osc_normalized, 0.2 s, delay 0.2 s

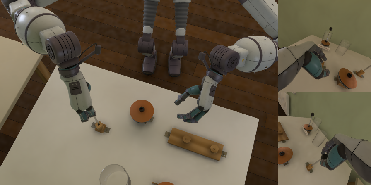R 805 -235 1063, 0 0 -100, 97 26 0, 17, tips 22 37 153, 34 75 154, 9 74 154. L 735 95 951, 22 -72 -66, -96 -29 -1, 36, tips 21 -29 153, 30 -86 154, 6 -86 154. Base. Camera 1139 17 2011, -40 -8 -92, -11 99 -4

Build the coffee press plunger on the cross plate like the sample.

[-0.090, 0.224, 0.065, 0.000, 0.000, 0.000, 0.97, 0.000, 0.000, 0.000, 0.000, 0.000, 0.000, 0.000, 0.000, 0.000, 0.000, 0.000, 0.000, 0.000, 0.000, 0.000, 0.39, 0.000, 0.000, 0.000, 0.000, 0.000, 0.000, 0.000, 0.000, 0.000, 0.000, 0.000, 0.000]
